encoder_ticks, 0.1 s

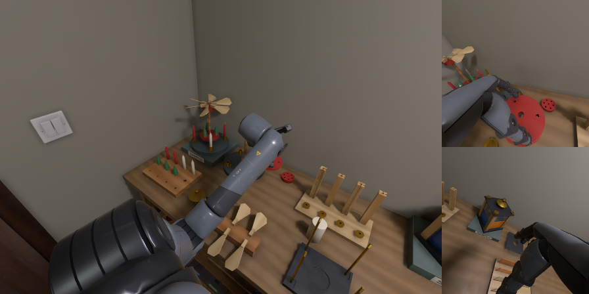R joints 64 93 -49 109 -98 67 -142, 549 -256 1149, 0 0 -100, 100 0 0, 96, tips 17 -13 122, 29 106 123, 6 107 125, -18 107 121. L joints 14 23 12 109 4 -90 61, 583 437 1012, 30 -23 -93, -53 -85 3, 51, tips 16 2 124, 27 -87 125, 6 -45 64, -14 -42 57. Torso joints 701. Base. Head 54 36. Camera 102 71 1471, 48 65 -59, 81 -59 0
2779,3105,1489,3293,937,2813,428,96,17,-13,122,29,106,123,6,107,125,-18,107,121,2210,2307,2181,3291,2093,1028,2737,51,16,2,124,27,-87,125,6,-45,64,-14,-42,57,701,0,0,2048,2662,2457

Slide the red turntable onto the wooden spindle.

2779,3105,1489,3294,937,2813,428,96,17,-13,122,29,106,124,6,107,125,-18,107,121,2272,2347,2219,3239,2099,1001,2742,36,17,-8,126,26,-78,125,6,-45,63,-13,-42,57,701,0,0,2048,2661,2458
